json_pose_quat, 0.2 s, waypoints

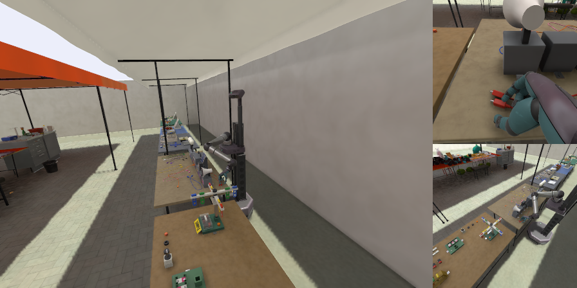R 306 529 22, 19 53 -83, 94 -34 0, 15, tips 15 25 124, 15 68 126, 6 43 74, -10 41 66, -21 39 59. Base. Camera 786 2082 882, -26 -93 -27, -96 29 -5
{"arm": {"position": [0.306, 0.529, 0.022], "rotation": [0.168, -0.782, -0.549, -0.242], "gripper": 0.015, "thumb": [0.015, 0.025, 0.124], "index": [0.015, 0.068, 0.126], "middle": [0.006, 0.043, 0.074], "ring": [-0.010, 0.041, 0.066], "little": [-0.021, 0.039, 0.059]}, "base": [0.000, 0.000, 0.000]}

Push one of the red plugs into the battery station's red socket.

{"arm": {"position": [0.308, 0.533, 0.014], "rotation": [0.170, -0.782, -0.549, -0.242], "ring": [-0.010, 0.041, 0.065], "little": [-0.021, 0.040, 0.059]}, "base": [0.000, 0.000, -0.001]}
